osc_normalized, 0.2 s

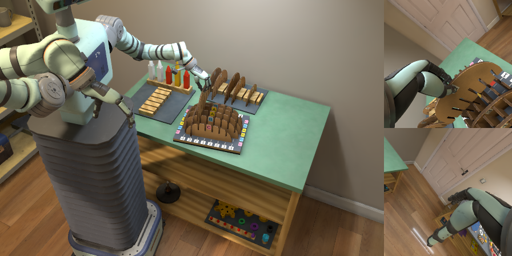R 335 -353 600, 0 0 -100, 100 0 0, 81, tips 13 -10 103, 18 89 104, 3 90 105. L 399 323 237, 10 2 -99, -99 9 -10, 1, tips 13 -34 104, 17 -48 105, 2 -47 106. Base. Camera 722 -965 1190, -21 72 -67, 96 28 0

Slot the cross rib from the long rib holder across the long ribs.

[0.000, 0.000, 0.000, 0.000, 0.000, 0.000, -1.00, 0.000, 0.000, 0.000, 0.000, 0.000, 0.000, 0.000, 0.000, 0.000, -0.001, -0.004, -0.087, 0.000, 0.000, 0.000, 1.00, 0.000, 0.000, 0.000, 0.000, 0.000, 0.000, 0.000, 0.000, 0.000, 0.000, 0.000, 0.000]
